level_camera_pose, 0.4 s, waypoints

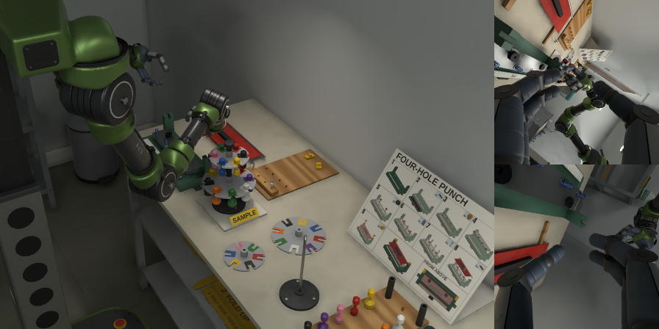R -150 1059 1709, -53 49 69, -64 -77 5, 30, tips 0 -24 146, 12 23 147, -12 23 147. L -285 992 1913, 76 36 -54, 50 -85 15, 40, tips 0 29 146, 12 -28 146, -12 -28 147. Base. Camera 2038, 1 58 81, 100 -2 0
R463765677447549569436423505030t500500500i500500500m500500500 L429748728576536446550415515040t500500500i500500500m500500500 B500500500

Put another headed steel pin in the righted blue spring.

R478770674456585529412465468022t500505498i500495498m500496498 L429748728576536446550415514040i500501500
